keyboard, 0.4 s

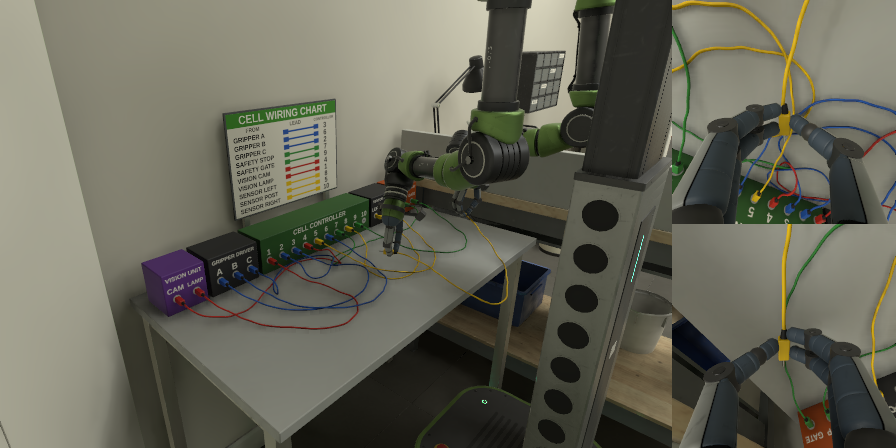R 422 523 1374, -11 99 0, -92 -10 -39, 8, tips 0 -13 144, 12 11 146, -12 12 146. L 143 524 1096, -2 100 10, -36 8 -93, 8, tips 0 14 145, 12 -11 146, -12 -11 146. Base. Camera 1397, -1 38 93, 100 2 0

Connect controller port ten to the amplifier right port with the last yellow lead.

R> a21 r2 w26 q15 x8 L> d36 r3 w84 i1 e14 x8
